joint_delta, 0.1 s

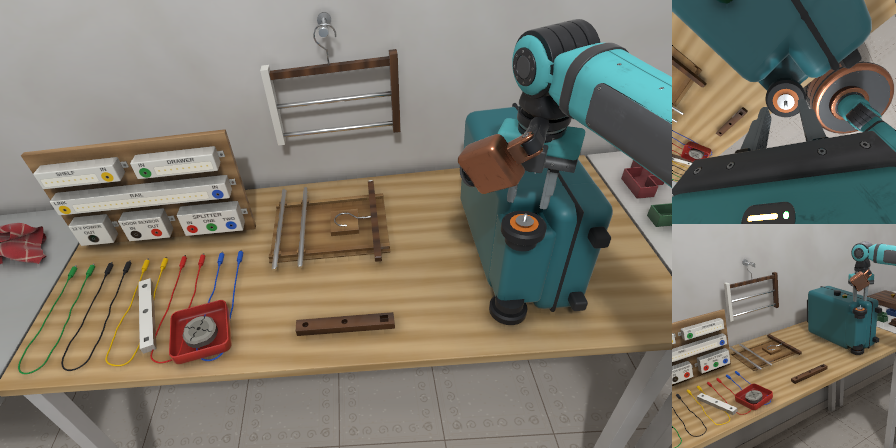R joints 7 -4 92 0 92 -135, 605 -63 1075, 0 1 -100, -78 -62 0, 39. Camera 160 393 1570, 72 -22 -66, -39 -91 -12

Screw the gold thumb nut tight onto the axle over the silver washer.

R521540452495510408500
